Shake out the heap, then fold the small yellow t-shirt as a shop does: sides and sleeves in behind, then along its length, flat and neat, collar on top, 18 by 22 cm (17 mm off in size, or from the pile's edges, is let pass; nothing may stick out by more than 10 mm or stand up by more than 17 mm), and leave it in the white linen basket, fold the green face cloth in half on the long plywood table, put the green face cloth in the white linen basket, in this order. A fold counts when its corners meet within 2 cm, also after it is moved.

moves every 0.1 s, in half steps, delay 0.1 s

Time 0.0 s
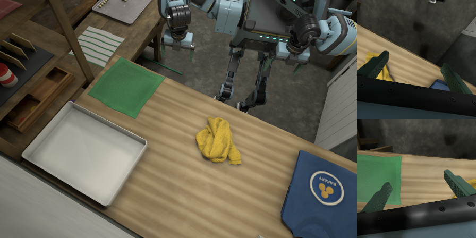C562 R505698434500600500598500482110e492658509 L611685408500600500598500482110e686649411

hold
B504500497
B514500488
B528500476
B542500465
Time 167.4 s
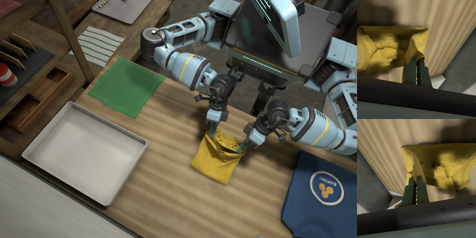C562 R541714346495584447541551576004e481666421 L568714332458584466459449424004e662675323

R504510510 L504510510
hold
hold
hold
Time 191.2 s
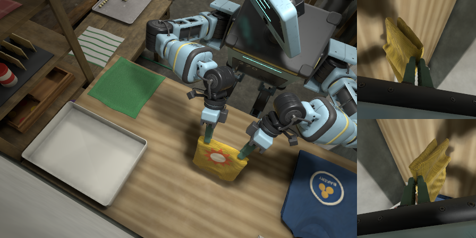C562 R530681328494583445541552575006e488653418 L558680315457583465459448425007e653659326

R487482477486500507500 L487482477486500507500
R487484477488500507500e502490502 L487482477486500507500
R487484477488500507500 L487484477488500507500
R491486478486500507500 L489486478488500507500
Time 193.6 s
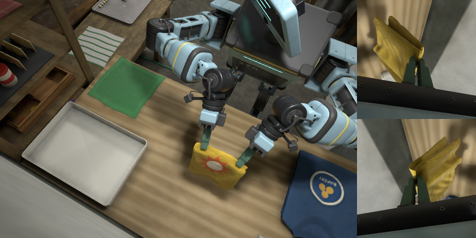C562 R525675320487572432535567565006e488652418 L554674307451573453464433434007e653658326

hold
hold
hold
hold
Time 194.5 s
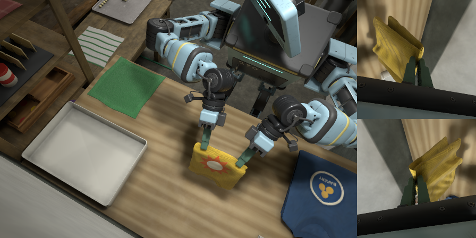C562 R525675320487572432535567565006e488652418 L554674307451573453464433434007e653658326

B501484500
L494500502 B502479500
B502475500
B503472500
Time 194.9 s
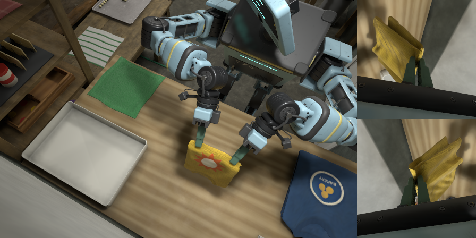C562 R520675322487572432535567565006e483651420 L548674309451573453464433434007e648658329

B503469499
B503466499
B503464500
B503463500
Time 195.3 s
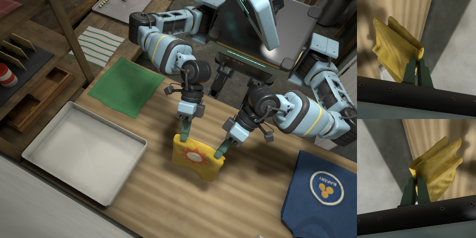C562 R507675327487572432536567565006e471651426 L536675314451573453464433434007e635658334

B503463500
B503464500
B503465500
B503467500
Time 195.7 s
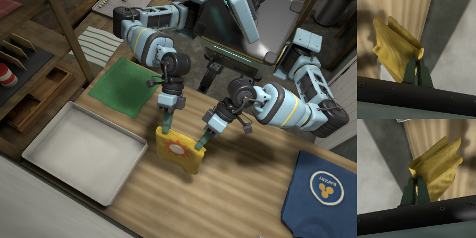C562 R493675334487572432536567565006e456651432 L521674321451573453464433434007e620658340

B502469500
B502472500
B502477500
B502481500
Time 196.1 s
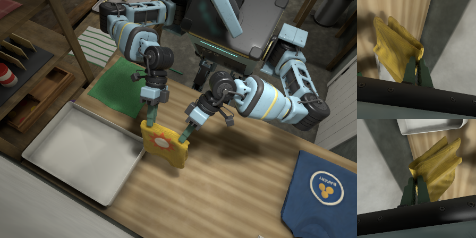C562 R480675340487572432536567565006e444652438 L508674327451573453464433434007e608658346

B501486499
B501491500
hold
B500499500
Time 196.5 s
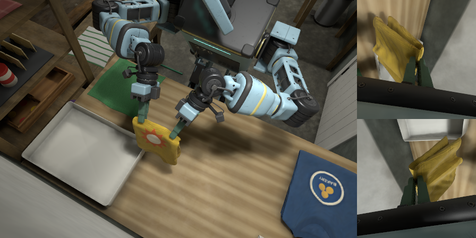C562 R474675342487572432536567565006e438652441 L502674329451573453464433435007e602658348

B500499500
B500498500
B500497500
B500496500
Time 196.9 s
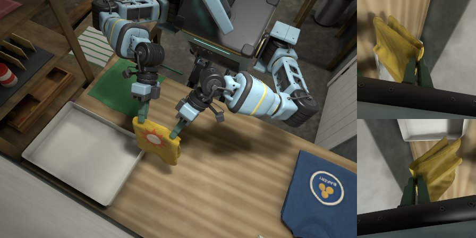C562 R474675342487572432536567565006e437652441 L502674329451573453464433434007e602658349

B500495500
B501494500
B501493500
B501492500
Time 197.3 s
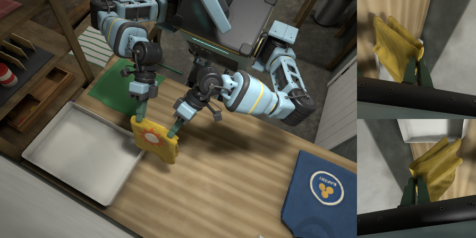C562 R472675343487572432536567565006e435652442 L500674330451573453464433434007e600658350

B500492500
B501491500
B501491500
B501491500
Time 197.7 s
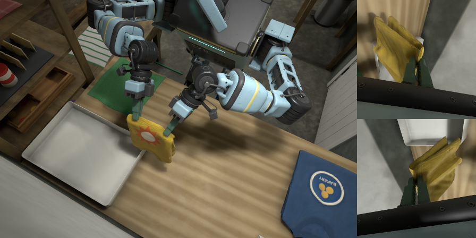C562 R469675345487572432536567565006e432652443 L497674332451573453464433434007e597658351

L500500500 B501490499
B501489500
B501489500
B500489500
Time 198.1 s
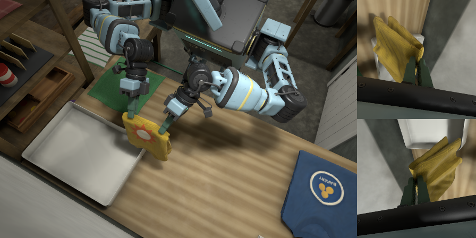C562 R465675346487572432536567565006e428651445 L493674333451573453464433435007e592658353

B501490500
B501490500
B501489500
B501489500
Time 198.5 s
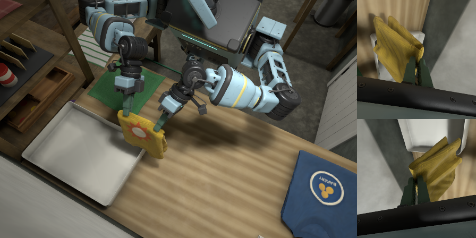C562 R461675348487572432536567565006e424651447 L489674335451573453464433435007e588658354

B501490500
B501490500
B501490500
B500491500
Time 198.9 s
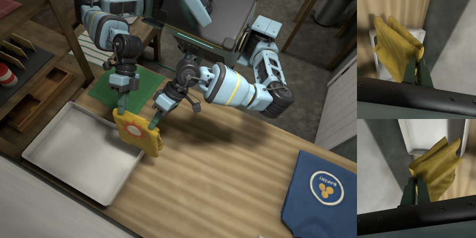C562 R456675350487572432536567565006e420652449 L484674337451573453464433435007e584658356

B500492500
B501492500
B501492500
B501493500
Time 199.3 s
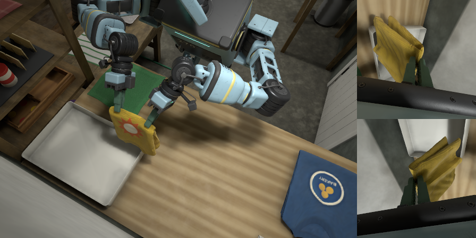C562 R453675352487572432536567565006e416652450 L481674339451573453464433435007e581658358

B500494500
B500496500
B500496500
hold
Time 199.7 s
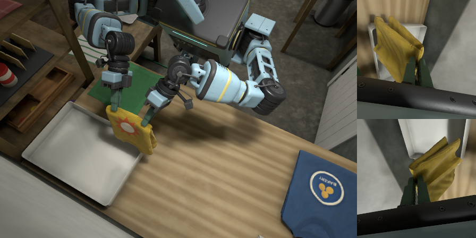C562 R451675353487572432536567565006e414652451 L479674340451573453464433435007e578658359

B500498500
hold
hold
hold
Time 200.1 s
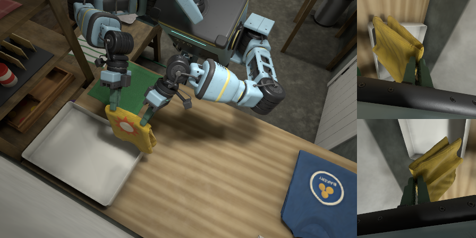C562 R450675353487572432536567565006e413652452 L478674340451573453464433435007e578658359

hold
hold
hold
hold
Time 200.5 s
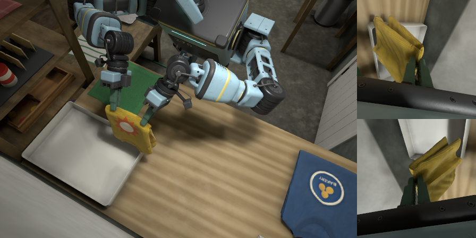C562 R450675353487572432536567565006e413652452 L478674340451573453464433435007e578658359

hold
hold
hold
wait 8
R492500490496500502500 L492500490496500502500
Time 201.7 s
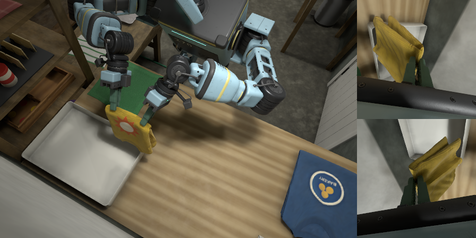C562 R450675353487572432536567565006e413652452 L478674340451573453464433435007e578658359

R481500479494502504500 L481500479494502504500
R475500471492502506500 L475500471492502506500
R474498467492502506500 L472500467492502506500
R470498465492502506500 L470500467492502506500
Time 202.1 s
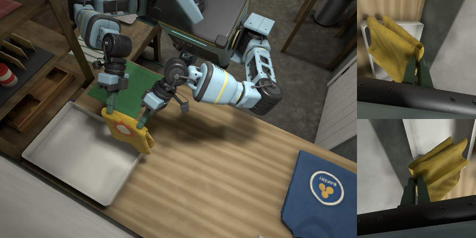C562 R446675350484570430534570562006e413653451 L475674336448570451466430437007e576660359

R468498463492502506500 L468498465492502506500
R468498463492500506500 L466498463492502506500
R468498461492500504500 L466500463490502506500
R466498461490502504500e508502490 L466500463490502506500
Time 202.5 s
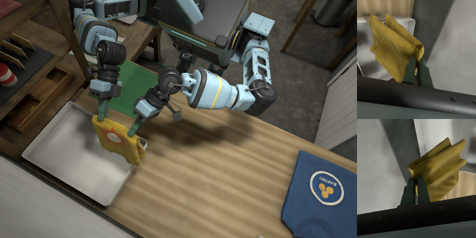C562 R440675342481565427531575558006e414654448 L468674329445565448468426442007e571662360

R468498463490502506500 L468500465492500506500
R470498467492502506500 L470498467492500506500
R471498469492502506500 L471500469492502506500e482500505
R471500471492502506500 L471502471492502506500e482500505
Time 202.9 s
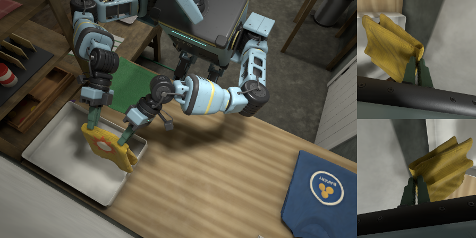C562 R433675334477560423529579553006e416656446 L461674321441559444471421446007e566664360

R471500473492502504500 L471500473492502506500e480506505
R471500473492502504500 L471500475492502504500e474512505
R471502475492502504500 L471504475494502504500e470512505
R471498475492502504500 L469500475494502506500e470508507
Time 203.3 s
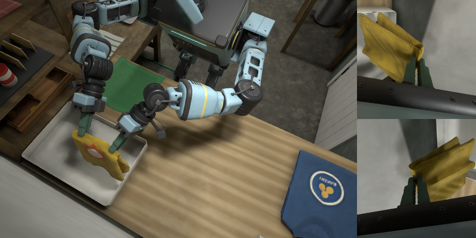C562 R426675328474555421527583549006e417658444 L454674315438554442473417451007e561665361

R471502475494502504500 L471502475492502506500e472506507
R471506475494502504500 L471506477492502504500
R471502475492502504500 L473502477492500504500
R473502479492502504500 L473504481492502504500
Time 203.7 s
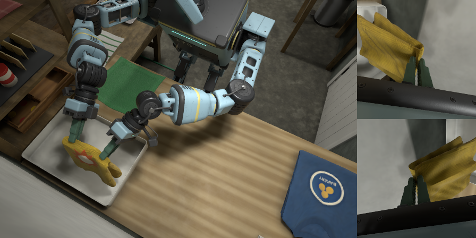C562 R420676323471551419525586545006e419660442 L448675310436549441476414456007e555666363

R475504481492500506500 L475506481492502506500
R479506481492500506500 L477506481494502506500
R481506483492502504500 L481506483494502504500
R485506485492502504500 L485506485492500504500
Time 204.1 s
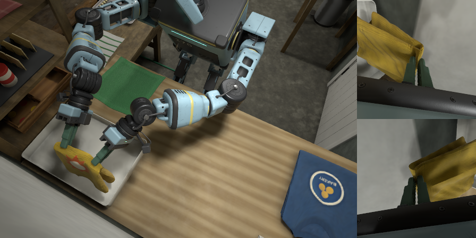C562 R414677319468545416521589540006e420662440 L442676306433543440478411460007e549668365

R489506486494502504500 L487508489492500504500
R491510488494502504500 L492510490494502504500
R494512490 L496512490
R494520494496500502500 L496518492496500502500
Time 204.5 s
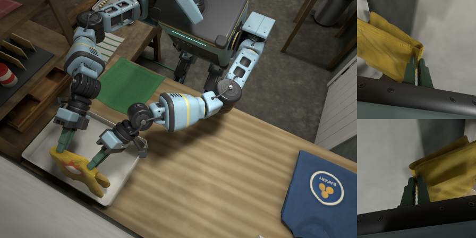C562 R412678316466540415519592535006e421665439 L439678303431538438481408465007e547671366

R496522494 L494524494
R496528494496500500500 L496528494496500502500
R498526494 L498526494
R496526494496500502500 L498526494498500502500
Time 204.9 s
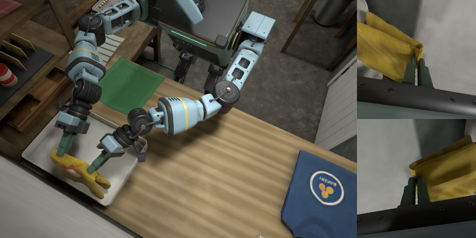C562 R411683314465537414518593533006e421668438 L438682301431536437482407467007e546674366

R496522492e504506496 L496524494496500502500
R496522490 L494522492
R495520488498500500500 L494520490
R493522488 L493520486
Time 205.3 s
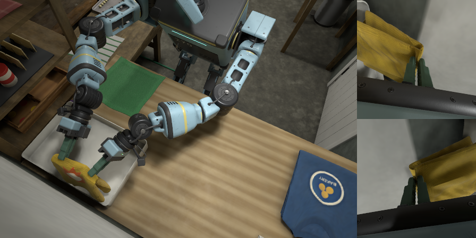C562 R409688313465535413517593531006e422670437 L437688300430534437483406469007e545677367

R493518488498500502500 L493518486498500502500
R493514488 L495516488
R496512490498500500500 L496514490498500500500
R498506494
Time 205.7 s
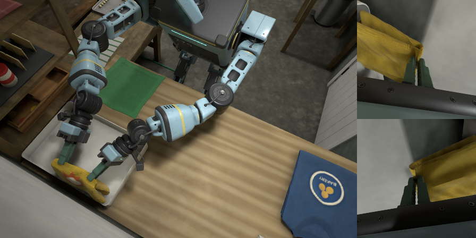C562 R408692310465535413516594531006e424673435 L436692297430533437484406470007e542679368

hold
hold
hold
L500500500
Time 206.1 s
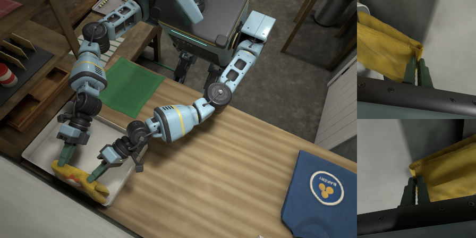C562 R408693310465534413516594530006e424674434 L436693297430532436484406470007e541680369

hold
R498498500
hold
hold
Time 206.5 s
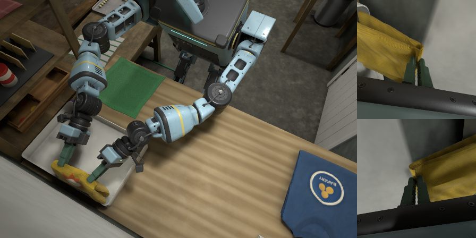C562 R408693310465534413516594530006e424674434 L436693297430532436484406470007e541680369

hold
hold
hold
hold
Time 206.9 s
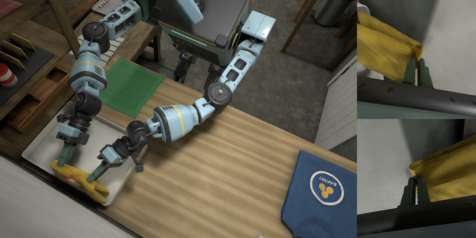C562 R408693310465534413516594530006e424674434 L436693297430532436484406470007e541680369

hold
hold
hold
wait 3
R502502506502500500500 L504502506502500500500
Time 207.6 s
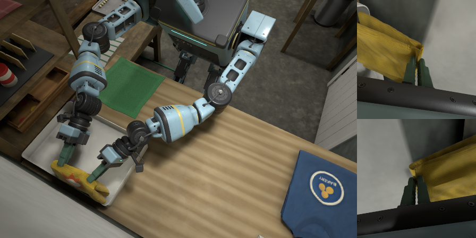C562 R408693310465534413516594530006e424674434 L436693297430532436484406470007e541680369

R507504512504502500500 L507504512504500498500
R509504518504502498500 L509504516
R511506520504500498500 L511504518504500498500
R509508522504502498500 L511508520
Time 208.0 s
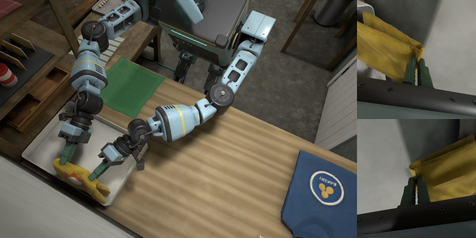C562 R409694312464536414517593532006e423673436 L437693299430534437483407468007e544680368

R511508522504502498500 L511508522504500498500
R513508521506502498500 L511508522506500498500
R511508524508502498500 L513506521508500498500
R513510523508500498500 L513508525508500496500e518494489
